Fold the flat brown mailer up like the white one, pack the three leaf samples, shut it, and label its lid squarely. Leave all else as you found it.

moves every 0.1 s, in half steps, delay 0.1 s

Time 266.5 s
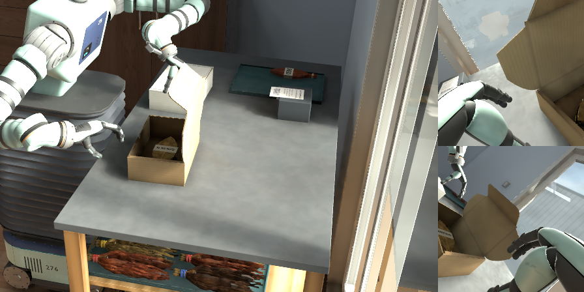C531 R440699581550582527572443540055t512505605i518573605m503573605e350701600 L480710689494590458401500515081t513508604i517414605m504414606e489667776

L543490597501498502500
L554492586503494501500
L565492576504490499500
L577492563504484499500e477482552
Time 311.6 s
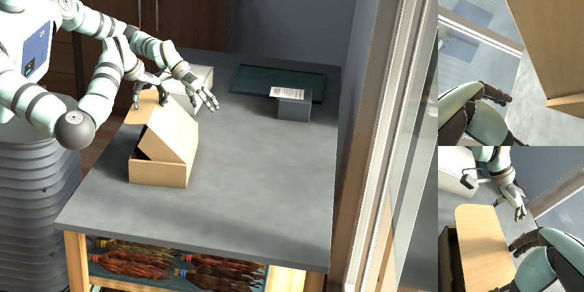C531 R460695633498600499588502547062t513502604i518576605m504576605e425672553 L499714669541591501440527575081t513510603i518414605m503410606e431692750

L498500467503528525500
Ri500499499 L500500466503526525500
L499500464503526525500
L497500465503528525500
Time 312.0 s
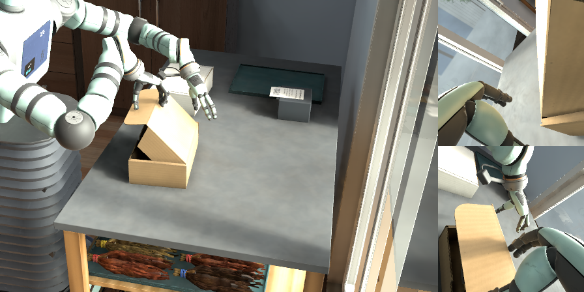C531 R460695633498600499588502547062t513502604i518576605m504576605e425672553 L499715661523597497453514587081t513510603i518414605m503410606e439683746

Ri499498500 L497500465502528523500
L499500464502526523500
Ri499498501 L499500464503526525500
L499500464503528525500
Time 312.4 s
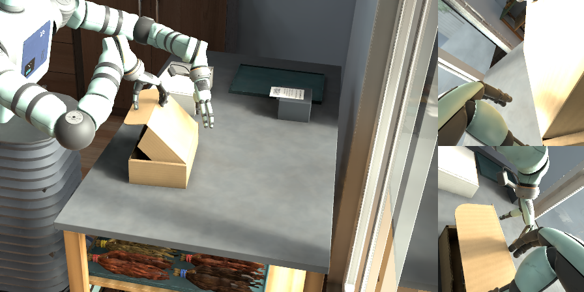C531 R460695633498600499588502547061t513502604i517576605m504576605e425672553 L498716653505600496470505595081t513510603i518414605m503410606e446679737

Ri500499501 L499502464502528523500
L497504465502526523500
L495506465502524523500
Ri501499500 L493512466502518516500
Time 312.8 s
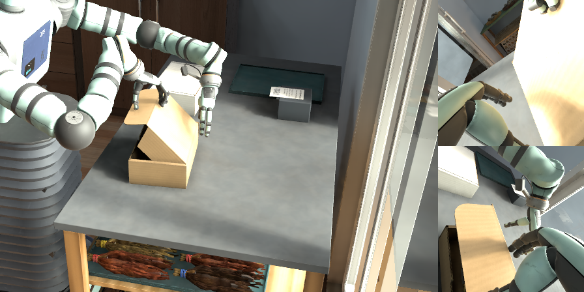C531 R460695633498600499588502547062t513502604i517576605m504576605e425672553 L498717646486599499490500600081t513510603i518414605m503410606e451677722

L490522469501510508500
R499500496503498492500e490526495 L488532475501504504500
R498504494509494484500 L485538478
R499508492511492479500 L490524485
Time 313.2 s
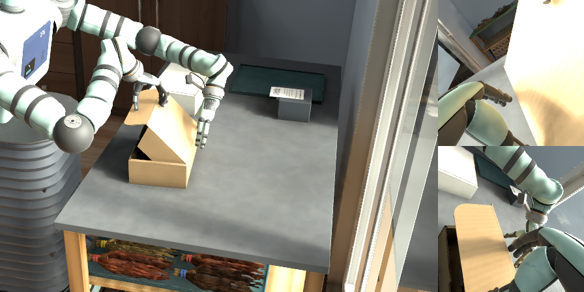C531 R460695633502600501588498548062t513502604i518576605m504576605e424674552 L496724639479598501498498600081t513510603i518414605m503410606e452678710

R501510491513494478500
R502516493513496478500
R505520496513498478500t499501500i500501500 L496498501t502500500
R507522497509500484500
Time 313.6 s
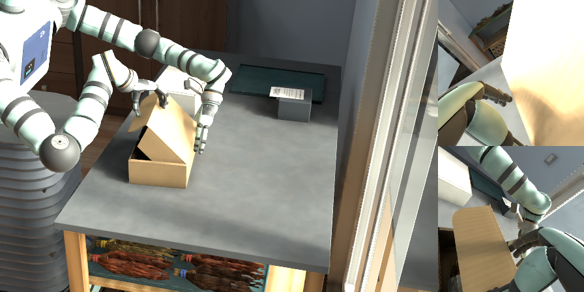C531 R461698632518598511584479551062t514502604i518576605m504576605e416684548 L495726638479598501498498600081t512511603i518414605m503410606e451679708

R512522498505500490500
R513524499t498502500
R511526500t498502501 Lt503500501
R506528500501500497500
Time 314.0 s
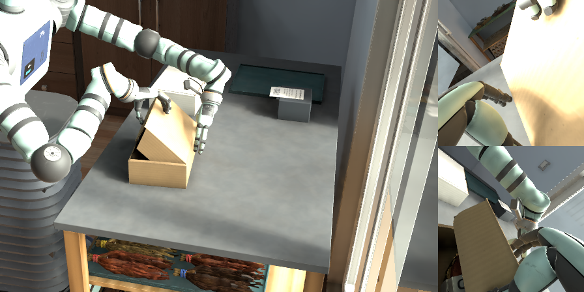C531 R464703631523596514582473550063t514501604i518576605m504576605e411691547 L495726638479598501498498600081t511511603i518414605m503410606e451679708

R504528499504500494500t497503501
R497528499505500492500t497505500 Lt504498501
R490528497506500487500t499504500i500498500m500499500
R487528499508500486500t499508500i500495500m500497500 Lt505498501
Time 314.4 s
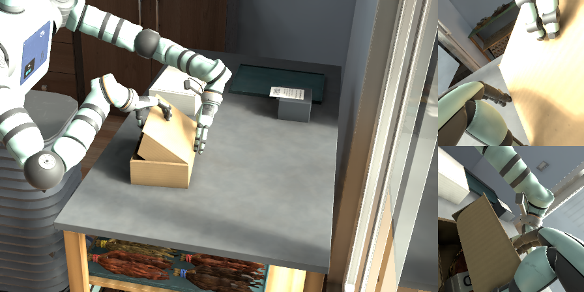C531 R464709631527595516581468549064t513500605i518577605m504576605e407696547 L495726638479598501498498600081t511511603i518414605m503410606e451679708

R485526499508500486500t500506500i499494500
R487524499508500486500t500507500i499493500m500497500
R487520499506500489500 Lt505498501
R491512499503500492500i500494501
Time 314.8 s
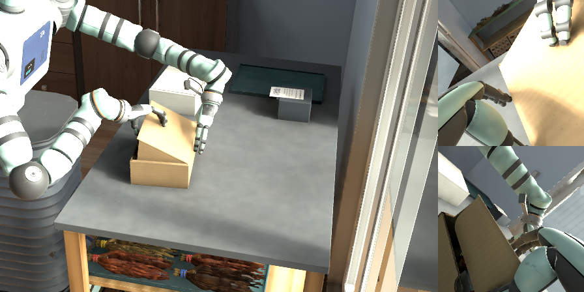C531 R462714631537590522577457547062t514501604i518577605m504574605e397703546 L495726638479598501498498600081t512511603i518414605m503410606e451679708

Rt499504501i500496501m500499500
Rt499503500
Rt499502500i500497500
Rt499502500 Lt503498501
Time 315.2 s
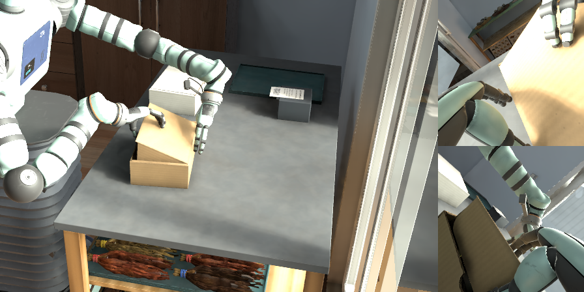C531 R461715631539589523576455546062t514501604i518577605m504574605e394705545 L495726638479598501498498600081t513511603i518414605m503410606e451679708

hold
Ri500498500m500500501
hold
R498500501499498503500t499502500i500499500m499500500
R496502500495494508500t500501500m500500499
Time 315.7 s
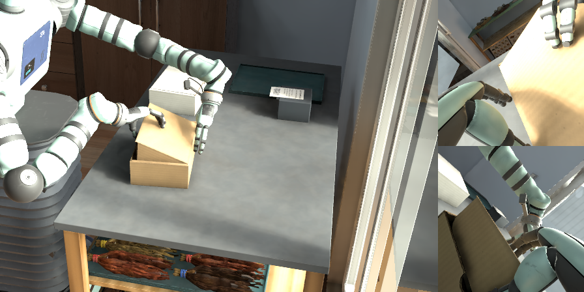C531 R461715631539589523577455546064t514499604i518577605m504575606e394705546 L495726638479598501498498600081t513511603i518414605m503410606e451679708

R494504500490496514500t500499500i500501500 Lt502498501
R492502501487502518500t499498500m501500500
R491500504488508519500t498498500i500501500m501501500 Lt502498501
R491500504490510519500t498498500i500502500m501501500
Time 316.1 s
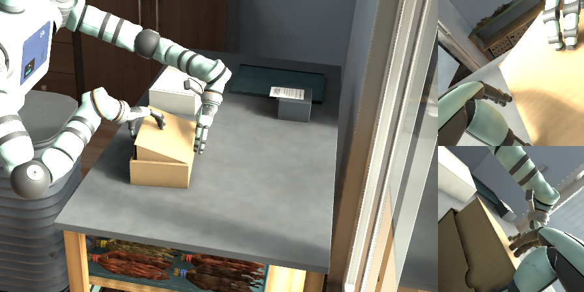C531 R459716631529594517581467549068t515497604i517580605m503577605e398702546 L495726638479598501498498600081t514510603i518414605m503410606e451679708

R491500505489508517500t499494500i500507500m500508500
R493500503489508517500t499492499i500509500m500513500 Lt501499500
R493500503490506519500t499494499m500514500
R495500504490506519500i501505498m500511500
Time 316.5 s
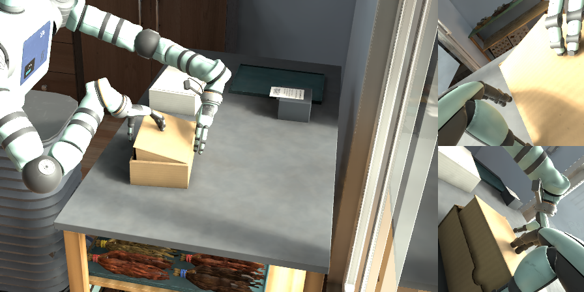C531 R458717631517598508587481545081t514490604i517589604m503588605e404701550 L495726638479598501498498600081t514509604i518414605m503410606e451679708

R495502504488506519500m500503500 Lt500501500
R493506503488508524500m500497500
R491506504488508526500 L498486501t499491501i500503500m500504500
R493506503490508523500m500495501 L498460501t499485501i500509500m500510500
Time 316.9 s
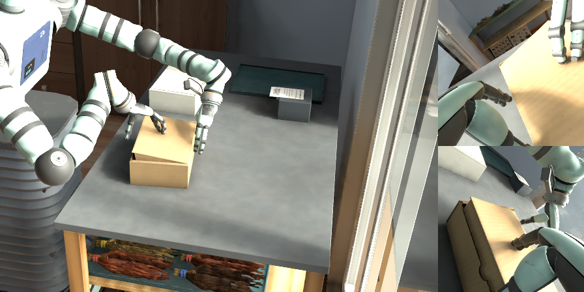C531 R456718631501600500591499541081t513489603i518590604m503594604e411698554 L495726638479598501498498600081t514510604i518414605m503410606e451679708

R493506503492506518500m500494501 L502440510499496496500t499487501i500510500m500511500
R494508500494504513500i500501499 L509442529494484490500t500490500m500511500
R494506500497502508500i500501500m500493501 L516452543492472484500t500490500i500507499m500511500
R496502501i500501500 L519456550490470485500t500488500i500510500m500512500
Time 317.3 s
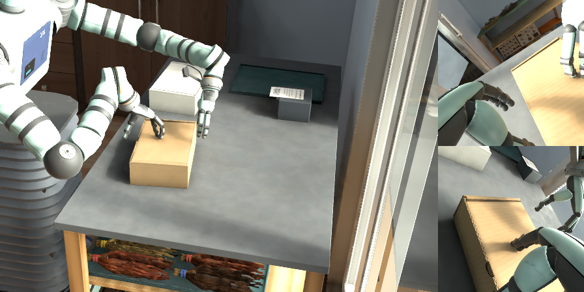C531 R455720631489599495592512537081t513489603i518588605m503592604e415695557 L497715641485599497489501599058t513494605i518425606m503423606e452676715

R496494501499500503500t500505501i500495500m500492501 L521456550490470485500t500489500i500511500m500512500
R498476501t500510501i500489501m501488501 L522456547489468483500t500497500i500510500m500511500
R503462490502494499500t500513501i500488500m500487500 L520458546491468482500t500497500i500505500m500506500
R512466470505480496500t499514500i500492499m500488500 L515464546489470483500t500498499m500501499
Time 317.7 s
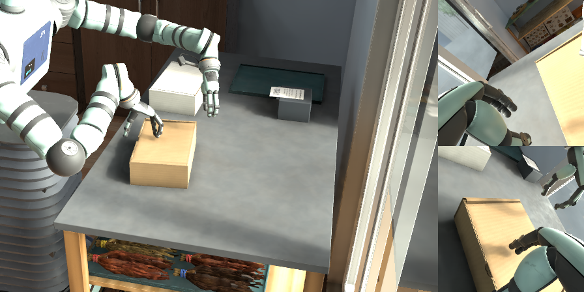C531 R455717631487599495592514537073t513496604i518580607m503582605e417693557 L503706652500599487466512593035t513485605i518437606m503437606e449675732

R517472451508470493500t499513500i500492499m500488500 L510474543487470483500t500492498i500504499m500501499
R521476443510466492500t500513500i500489500m500488500 L505484541485470484500t500499500i500501500m500501500
R523478442510464492500t500503500i500497500m500499500 L500492540486470486500
R524478444510464492500t500507500i500495500m500499500e463502465 L500498539486470486500
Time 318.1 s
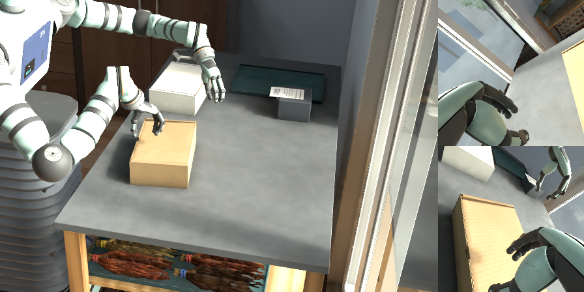C531 R459711621493600499582506557045t513511604i518569605m503568605e411691548 L506701661516597479448526581029t513480604i517440605m503438605e443676745

R522478446508466493500t500502500i500497500m500497500e468502472 L499500537484470485500t500501500
R522478445507466491500t500504500i500495500e474498476 L497500537484470485500
R522478445509464490500i500496500m500495500 L497500537485470484500
R522478445510464492500t500504500m500499500 L497500537485470484500
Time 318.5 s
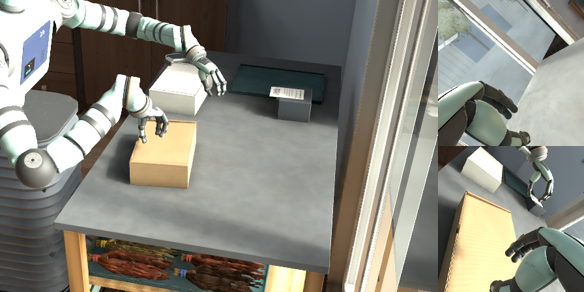C531 R464707609499600504564497577039t513514604i518565605m503566605e404691541 L506701670531591473435541564031t513482604i517439606m503439605e435681753

R524476444508464493500t500499500i500499500m500499500 L498500535485470484500
R524478444508464493500t500503500i500498500m500499500 L498502535485470484500
R524478444509464490500t500499500i500499500 L499500530486474486500
R522478445509464490500 L498498518493486492500
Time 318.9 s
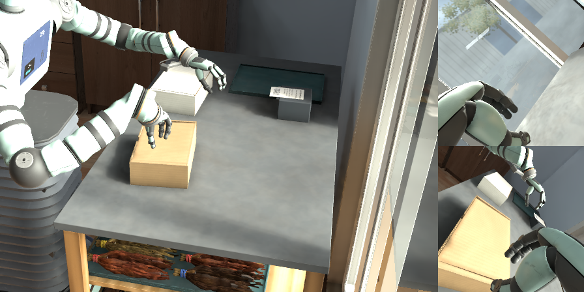C531 R470703597502599512540488591035t513516604i518563605m503564605e402688537 L507702677547584472428555543031t513482604i517439606m503439605e425693756

R517480455506470493500t500499500i500501500
R510490475503484497500
hold
L498498501
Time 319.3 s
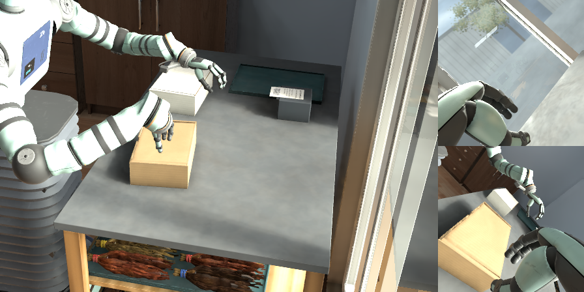C531 R473700589504598517523482596035t513515604i518563605m503563605e404685537 L507702679550582472428557539031t513482604i517439606m503439605e422697755

R497496503
L507500512499496498500
L530510544498490494500
L549516571499484492500
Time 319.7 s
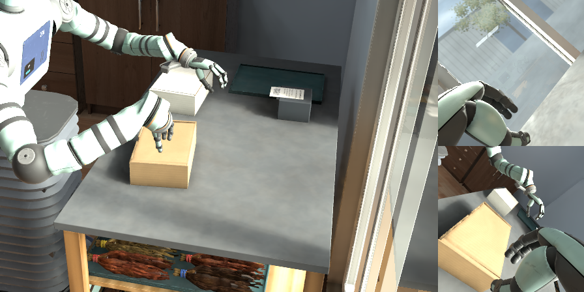C531 R473700589504598517523482596036t513515604i518563605m503563605e404685537 L509702681552581473428558537031t513482604i517439606m503439605e422697755

L554518580498482490500
L554518580496482491500
L554518580496482491500
L554516580498482490500
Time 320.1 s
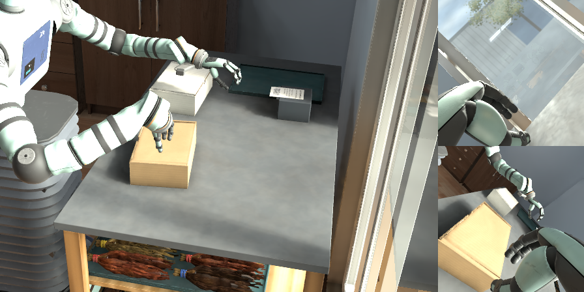C531 R473700589504598517523483596036t513515604i518563605m503563605e404685537 L522707699560577478427564526031t513482604i517439606m503439605e419698756

L554518580498480490500
L555518582498480490500
L556518579496482491500
L547512566497484493500
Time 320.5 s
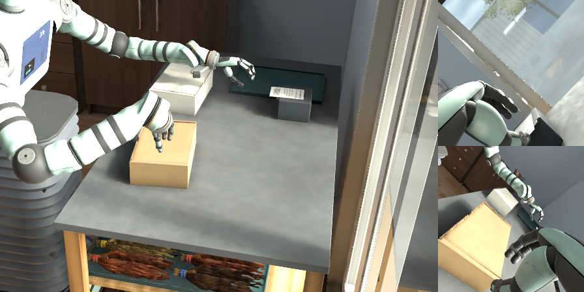C531 R473700589504598517523483596036t513515604i518563605m503563605e404685537 L534711716567573485429569515031t513482604i517439606m503439605e419700754

L522504536
L504498509
hold
hold
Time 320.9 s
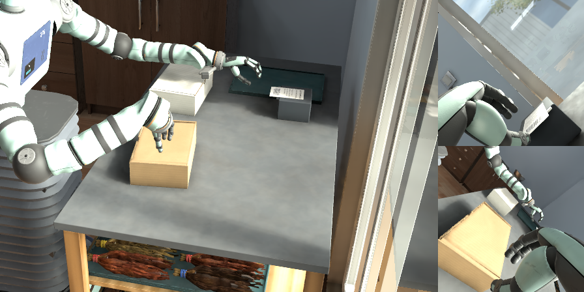C531 R473700589504598517523483596036t513515604i518563605m503563605e404685537 L539713723570571488430571511031t513482604i517439606m503439605e422700752

hold
hold
L499494498
hold
hold
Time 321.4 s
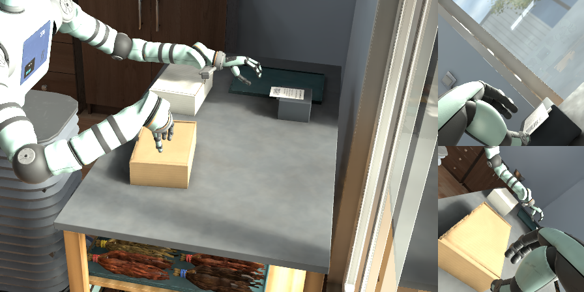C531 R473700589504598517523483596036t513515604i518563605m503563605e404685537 L539713723570571489430571511031t513482604i517439606m503439605e422700752

hold
L524520501
L549542500
L553542499
L549532499
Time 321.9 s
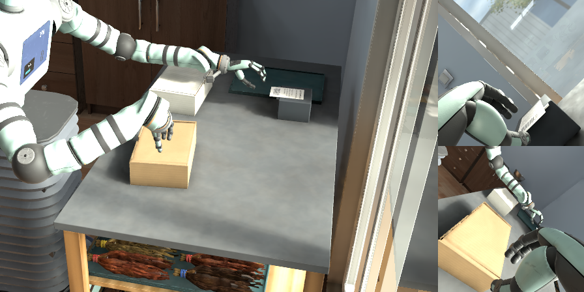C531 R473700589504598517523483596036t513515604i518563605m503563605e404685537 L545718723570571488430571511031t513482604i517439606m503439605e427699747

L541518495
L533506496
L530500495
L528498496
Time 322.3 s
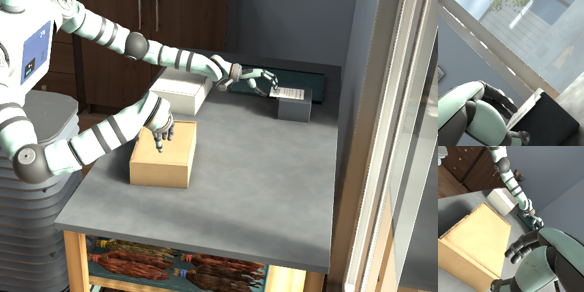C531 R473700589504598517523483596036t513515604i518563605m503563605e404685537 L555724722570571488430571511031t513482604i517439606m503439605e437694738

L516496498
hold
hold
Lt500497500i500504500m500503500
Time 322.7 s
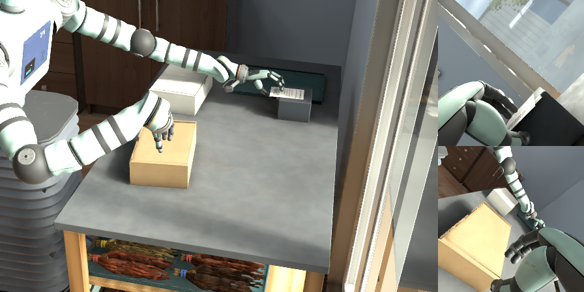C531 R473700589504598517523483596036t513515604i518563605m503563605e404685537 L560724722570571488430571511031t513482604i517439606m503439605e443688733

Lt500495500i500506500m500505500
Li500506500m500505500
Lt500496500i500506500m500505500
Lt500496500i500506500m500505500
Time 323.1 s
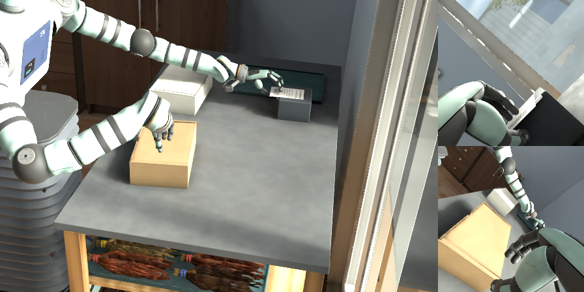C531 R473700589504598517523483596036t513515604i518563605m503563605e404685537 L559724722570571488430571511023t513479604i517444606m503443605e443689733

Lt500496500i500506500m500506500
Lt500496500i500507500m500506500
Lt500496500i500502499m500503500
Lt500496500m500500499
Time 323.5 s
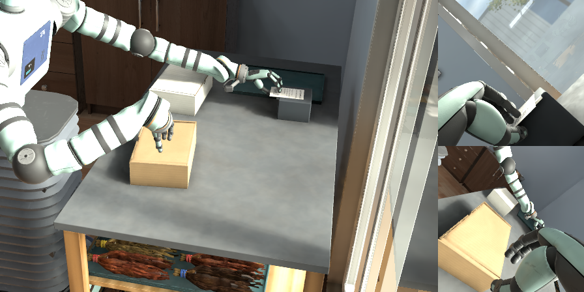C531 R473700589504598517523483596036t513515604i518563605m503563605e404685537 L560724722570571488430571511013t513474604i518449606m503448606e443688733

Lt500495500
Lt500498499i500506499m500504499
Lt500496498i500509498m501506498
hold
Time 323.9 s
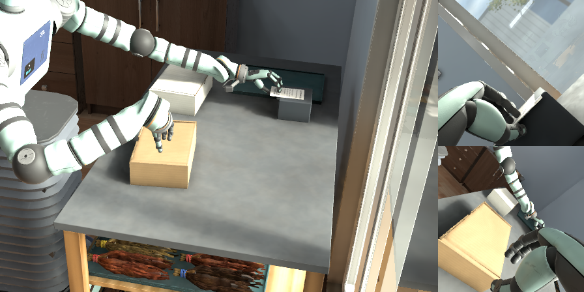C531 R473700589504598517523483596036t513515604i518563605m503563605e404685537 L559724722570571488430571511010t513471605i518449605m503448606e443689733

hold
Lm500504499
hold
hold
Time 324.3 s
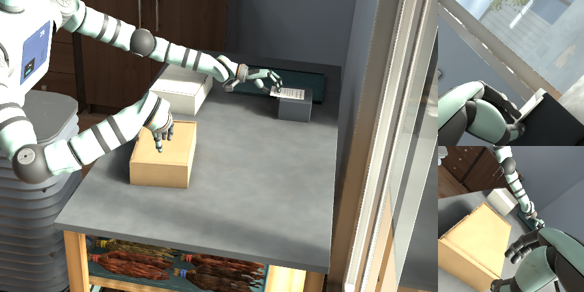C531 R473700589504598517523483596036t513515604i518563605m503563605e404685537 L560723722570570488430571511006t513470603i518452606m504450605e443688733

L493498498
L491494499
L490492502t501498500
L490492502
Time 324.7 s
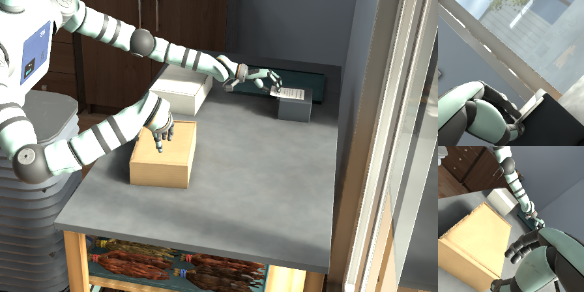C531 R473700589504598517523483596036t513515604i518563605m503563605e404685537 L559723722570571489430571511005t513469603i518453605m504451605e442689734

R496496500 Lt501498500i499506498
Lt501496499i499507498m500503499
Lt501495498i499508497
Lt501494498i499509497m500503499
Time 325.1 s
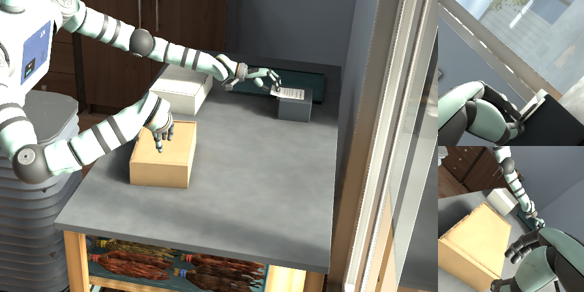C531 R473700589504598517523483596036t513515604i518563605m503563605e404685537 L559722722570571488430571511002t513468603i518454605m504453605e441689735

hold
Lm500504499
L491498499
L483494500499500498500t500496499
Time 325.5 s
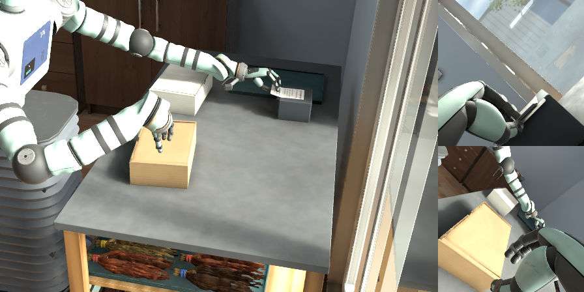C531 R473700589504598517523483596036t513515604i518563605m503563605e404685537 L559722722570571488430571511000t513467603i517454605m504453605e441689735

L473488502
L464480505500498496500
L455472506t501495499i500509497
L455466506500500496500t501494498
